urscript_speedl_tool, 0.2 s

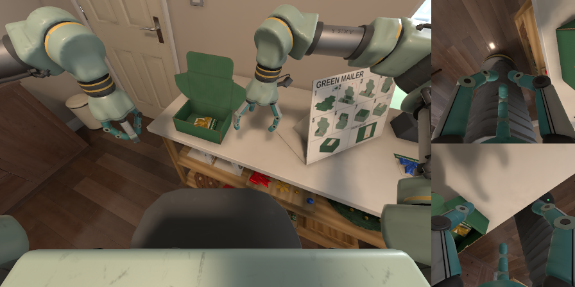R 128 333 362, -1 100 1, -6 0 -100, 109, tips 0 -63 147, 54 32 146, -54 31 147. L -250 326 288, 0 100 0, 34 0 94, 21, tips 0 19 147, 16 -9 146, -16 -9 146. Base. Head 0 52. Camera 487, 0 79 62, 100 0 0

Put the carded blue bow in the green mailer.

speedl(in_tool([0.238, 0.146, -0.016, 0.04, 0.01, -0.78]), a=5) # right
rq_move(59) # right
set_thumb([0.000, 0.000, 0.000]) # right
set_index([0.000, 0.000, 0.000]) # right
set_middle([0.000, 0.000, 0.000]) # right
speedl(in_tool([0.000, 0.000, 0.000, 0.00, 0.00, 0.00]), a=5) # left
rq_move(217) # left
set_thumb([0.000, 0.000, 0.000]) # left
set_index([0.000, 0.000, 0.000]) # left
set_middle([0.000, 0.000, 0.000]) # left
set_base([0.000, 0.000, 0.00])
set_head([0.00, 0.00])
